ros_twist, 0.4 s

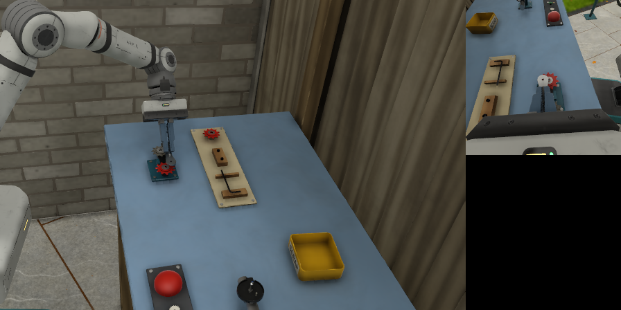R 524 219 72, 15 -68 -71, -98 -21 0, 4. Camera 529 -864 910, 12 78 -61, 99 -6 11

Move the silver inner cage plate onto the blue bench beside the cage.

twist: {linear: {x: 0.111, y: 0.053, z: -0.057}, angular: {x: 0.00, y: 0.00, z: 0.00}}
gripper: {position: 0.000}
